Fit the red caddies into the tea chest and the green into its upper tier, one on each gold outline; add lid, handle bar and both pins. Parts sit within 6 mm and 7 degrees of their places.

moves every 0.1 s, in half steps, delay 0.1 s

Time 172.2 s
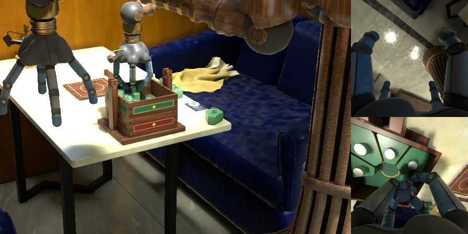C523 R462692764499600509491491599000t500513656i520500678m500475613r473500678e547592813 L425638586500600500464500593195t500610679i610500679m500390679r390500679e468579680

R504476506e504486502
R509454522498492499500t500501501i501500500e518478513
R515440546494482499500t500500501e534474526
R523452580490470497500t500500502e557488544
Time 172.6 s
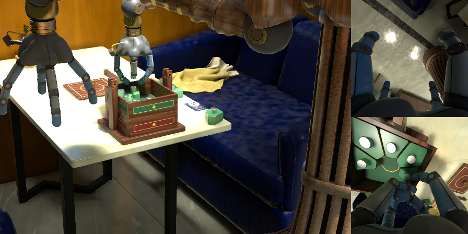C523 R463684767499600508486492599000t500513658i522500679m500475613r473500679e549588814 L425638586500600500464500593195t500610679i610500679m500390679r390500679e468579680

R531472609488458496500r499500500e568506552
R534488624487452496500e573520552
R534498629486450493500t500503496e560532541
R535500627487448491500t500503496e546532529
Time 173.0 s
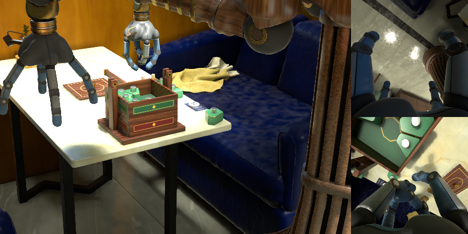C523 R471679795501600497450503587000t500511661i522500679m500476613r473500679e568589827 L425638586500600500464500593195t500610679i610500679m500390679r390500679e468579680

R535502627489448490500t500503496e535526520
R534512626491450491500t500502497e517528511
R534530624492450489500e499536502
R534560624493448488500e481546493
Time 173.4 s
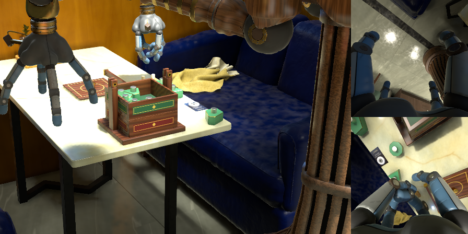C523 R479682824511599490421515560000t500513657i522500679m500475613r472500679e575595831 L425638586500600500464500593195t500610679i610500679m500390679r390500679e468579680

R532586621495448487500e464560482
R528594610497454487500e457562474
R524586590501462489500t500501500e454556471
R516556557504474493500
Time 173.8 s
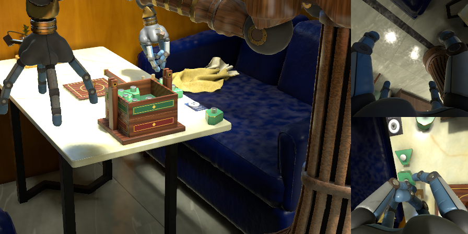C523 R486702848523597491407525528000t500513657i522500679m500475613r472500679e568608828 L425638586500600499464501593195t500610679i610500679m500390679r390500679e468579680

R509528527504486497500t500501501
Rt500500501
R501500498t500500501
R501498498t500500502
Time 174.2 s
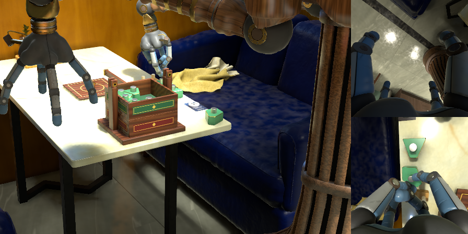C523 R487706852525597493406526523000t500513659i522500679m500475613r472500679e566610826 L425638586500600499464501593195t500610679i610500679m500390679r390500679e468579680

Rt500501500
Rt500503496
Rt500503496
R500498496t500503496
Rt500502497
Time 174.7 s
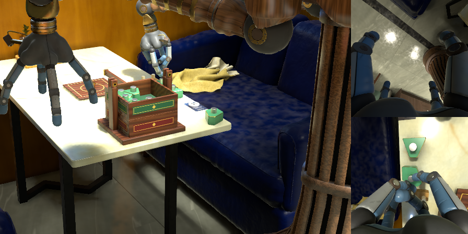C523 R487706852525597494406526523000t500512658i522500679m500476613r472500679e566610826 L425638586500600499464501593195t500610679i610500679m500390679r390500679e468579680

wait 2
Ri502500500r503500500
hold
Rt500501500i502500500
hold
Rt500501501
Rt500500501
Rt500500501
Rt500500502
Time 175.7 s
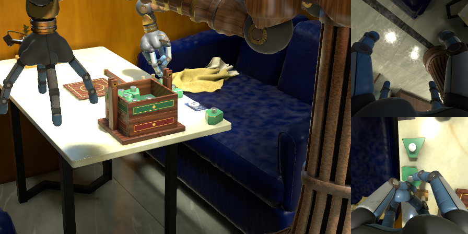C523 R487706852525597494406526523000t500513658i524500679m500475613r475500679e566610826 L425638586500600499464501593195t500610679i610500679m500390679r390500679e468579680

Rt500501500
Rt500503496
Rt500503496
Rt500503496
Rt500502497
R501502498
R503510499
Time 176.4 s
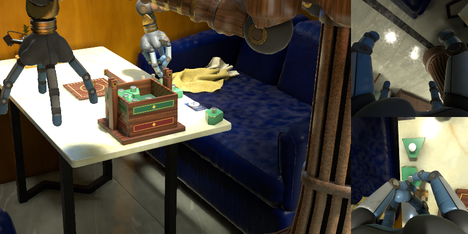C523 R487706852525597494406526523000t500513657i524500679m500475613r475500679e566610826 L425638586500600499464501593195t500610679i610500679m500390679r390500679e468579680

R503524499
R503532499500498500500t500501500
R503526499
R503516499
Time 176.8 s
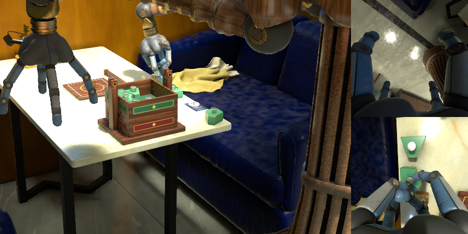C523 R487711852525597494406526522000t500513656i524500679m500475613r475500679e565613825 L425638586500600499464501593195t500610679i610500679m500390679r390500679e468579680

Rt500501501
Rt500500501
Rt500500501
Rt500500502
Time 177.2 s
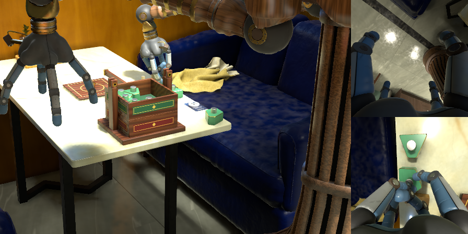C523 R487713852525597494406526522000t500513658i524500679m500475613r475500679e565615825 L425638586500600499464501593195t500610679i610500679m500390679r390500679e468579680

Rt500501500i493500500r507500500
Rt500503496i491500497r510500497
Rt500503496i490500496r511500496
Rt500503496i488500495r513500494
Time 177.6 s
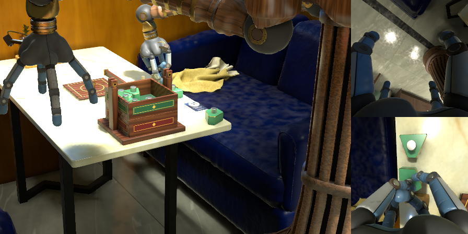C523 R487713852525597494406526522000t500512659i519500678m500476613r481500679e565615825 L425638586500600499464501593195t500610679i610500679m500390679r390500679e468579680

Rt500502497i488500495r513500493
Rr513500493
Ri488499494
hold
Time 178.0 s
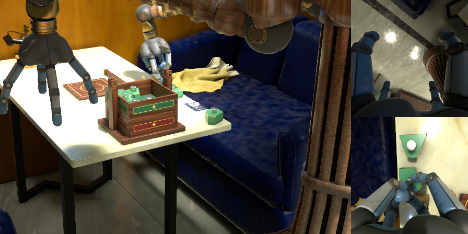C523 R487713852525597494406526522000t500513656i518500678m500475613r482500678e565615825 L425638586500600499464501593195t500610679i610500679m500390679r390500679e468579680

Rt500501500
hold
hold
R497492492500496500500
R489480481500490500500
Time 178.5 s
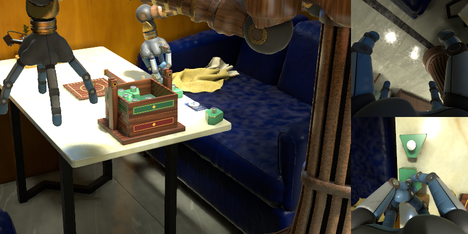C523 R487713852525597494406526522000t500513657i518500678m500475613r482500678e565615825 L425638586500600499464501593195t500610679i610500679m500390679r390500679e468579680

R473454455500478500500e470472488
R457428430500464500500e468456484
R449406405500450500500e461446480
R451394391501442498500e462436477
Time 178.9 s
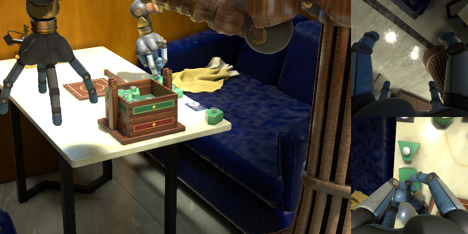C523 R480704843526597498404526506000t500512658i518500678m500475613r482500678e562608824 L425638586500600499464501593195t500610679i610500679m500390679r390500679e468579680

R457388385500440500500e465432476
R466392383498440499500e468440475
R478408382499442497500e469450473
R485428381498440499500e472458475
